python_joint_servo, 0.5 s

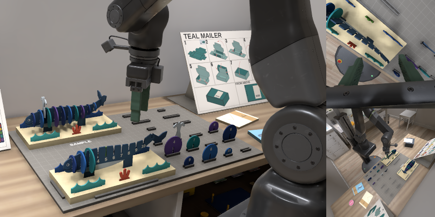R joints -8 29 102 1 49 -27, 471 -9 159, 0 1 -100, 57 -82 -1, 66. Torso joints 476. Base. Camera -161 562 487, 65 -67 -35, -69 -72 9
arm.servo_j([-0.135, 0.508, 1.776, 0.009, 0.856, -0.475])
arm.gripper.move(0.066)
torso.move(0.476)
base.move(0.000, 0.000, 0.000)

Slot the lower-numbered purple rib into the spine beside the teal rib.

arm.servo_j([0.042, 0.544, 1.783, 0.000, 0.811, -0.268])
